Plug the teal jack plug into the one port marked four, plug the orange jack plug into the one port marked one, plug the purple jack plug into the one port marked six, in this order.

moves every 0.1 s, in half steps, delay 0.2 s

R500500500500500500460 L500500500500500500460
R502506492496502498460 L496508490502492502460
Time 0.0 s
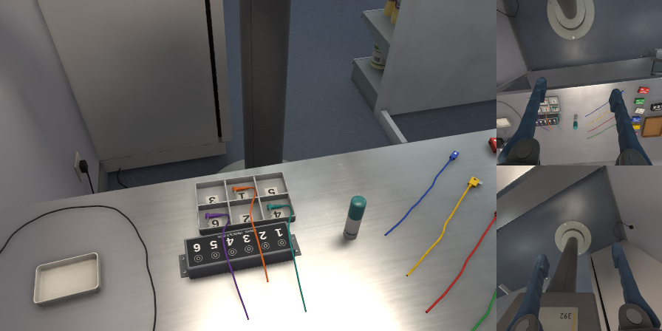C547 R465586467500600500400500508124e386544481 L541588443500600500600500493124e619552446

R506516478490504496460 L492518474504478506460
R514536448478508488500 L484536446510458512500
R524560416464514482500 L476556418514434520460
R530576390452518474460 L466574390518414526460
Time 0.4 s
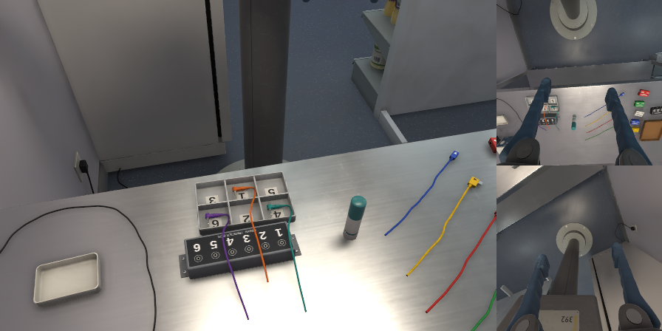C547 R466589464502600495400503510106e385546481 L540591440497600503600503503084e619555445

R534584378446518470460e472608508 L462586372522400530460
R536586370442514462460 L458594362524392532466
R536588364436510456460 L458596356524388532500e490612500
R536586364434504446460 L458596358522388532500
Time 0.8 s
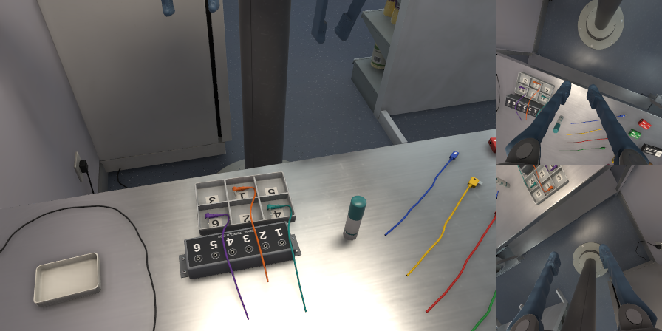C547 R470600448513595471403518516068e383557481 L534601423482598509588512546027e619566444

R536582370434498440500 L460592360522390532500
R534574378438492436500 L460590364522394532500
R532566384442486434500 L462588364520394532500
R528560392452482434500e512672606 L464586374518402528500
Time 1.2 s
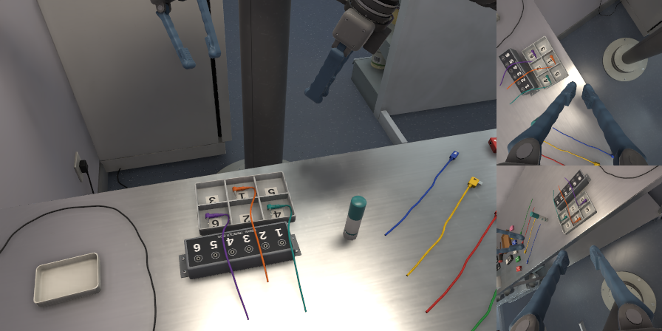C547 R476614425537572441413549506035e376583489 L527617400461592504541513590012e617583444

R526552398464482438500e528634572 L466578394514420524500
R524546404476482442500e534584528 L470570414512436518500
R522536398492486448500 L472568434508452514500
R522530386514492458500e536480430 L472570454504468510500e464556506
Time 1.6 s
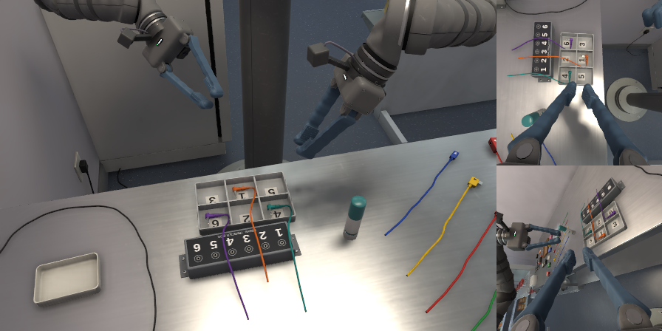C547 R482624408563539433436575483015e377610504 L521630381449585491490504599012e611597444

R520522372536498466500e556470404 L472568470500480506500
R520514368556500474500e576466388 L476558482
R520506378566498478500 L482544490
R514496406558496482500 L488526496
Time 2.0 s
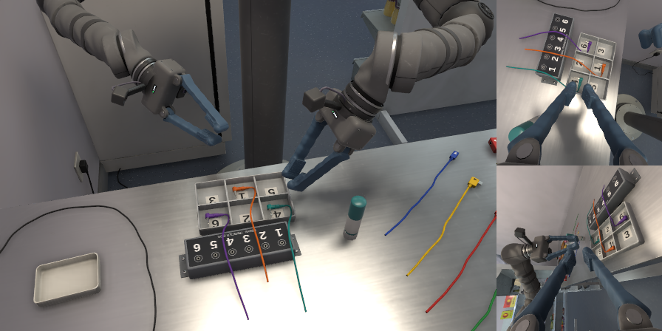C547 R485630389574529439456589488015e383611496 L516642373447583485472500596012e605606445

R508494440542496486500
R504494470524498492500 L498502500500500500500
R502496486
hold
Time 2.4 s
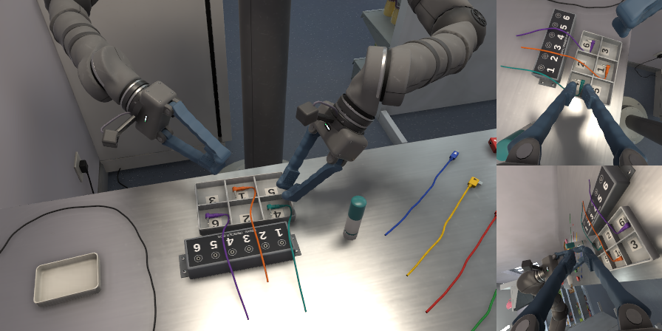C547 R487630375579537451466593516015e395607480 L515646373447583483470500596012e603609445

R500500498
hold
hold
L494510500500506504500
L486522498498512508500
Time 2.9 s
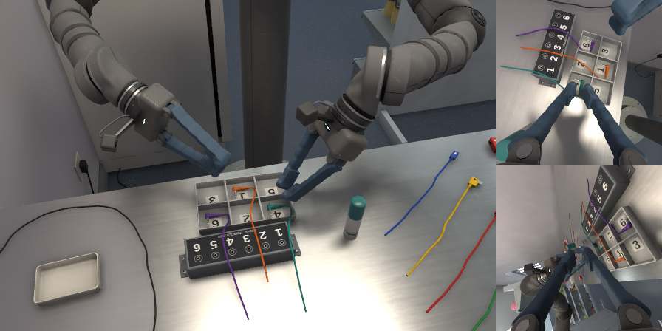C547 R488630373579538453466592518015e397605478 L515646373447583484471500596012e602609445

L480532496498518510500
L476536496496520510500
L478534496496516508500
L478532498498510506500
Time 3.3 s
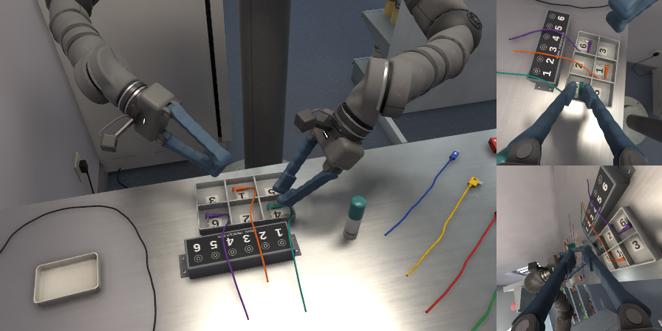C547 R487630373579538452466592518015e397605478 L512649372442581487477500597012e601611446

L482524496
L488518496
L494510492
L498504490
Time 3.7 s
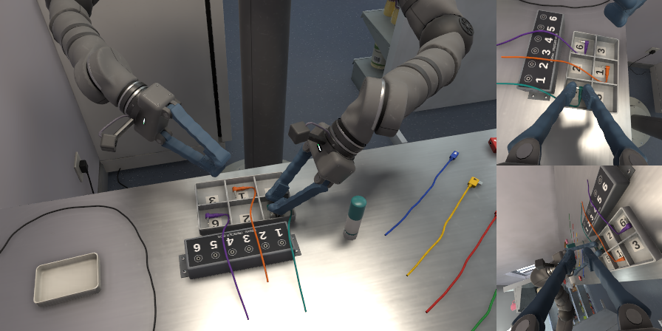C547 R487630373579538452466592518015e397605478 L509654372439579490483500599012e598613445

hold
L500504496
L500504502
L500506506
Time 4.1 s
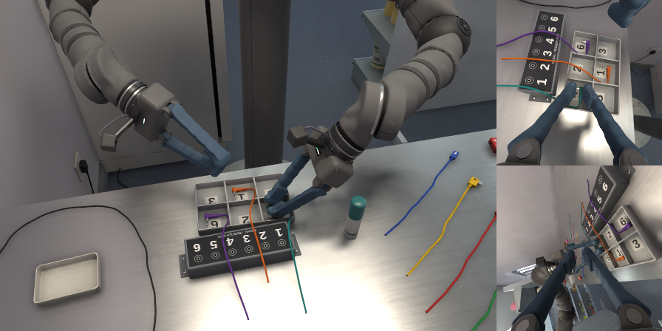C547 R487630373579538452466592518015e397605478 L508655371439578490483500599012e596613445

L500510506
L500514504
hold
L500514502
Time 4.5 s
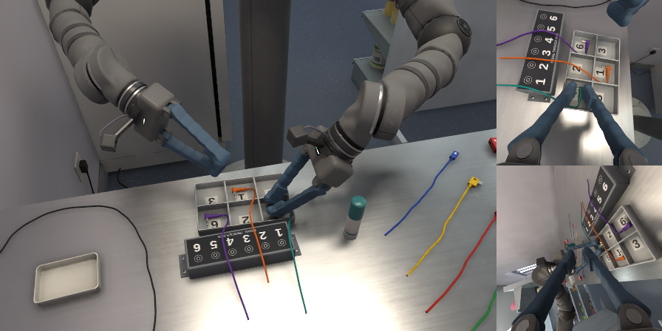C547 R487630373579538452466592518015e397605478 L508655371439578489483500599012e597614445

hold
hold
L500504502
L500498502
